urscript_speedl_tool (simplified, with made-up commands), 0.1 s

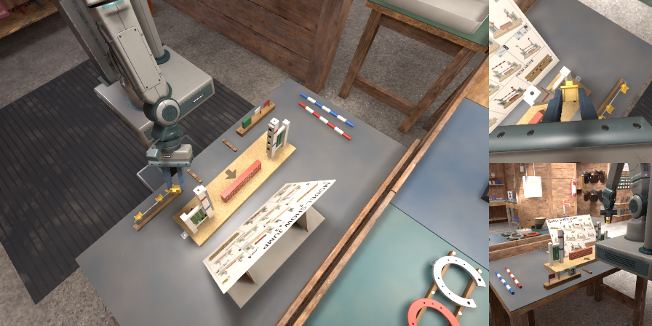R -219 669 309, 0 86 -52, -100 0 1, 25. Base. Camera 1686, -3 87 49, 100 3 0

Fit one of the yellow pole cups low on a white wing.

speedl(in_tool([-0.086, -0.105, -0.070, -0.31, -0.03, 0.66]), a=5)
rq_move(254)
set_base([0.000, 0.000, 0.00])
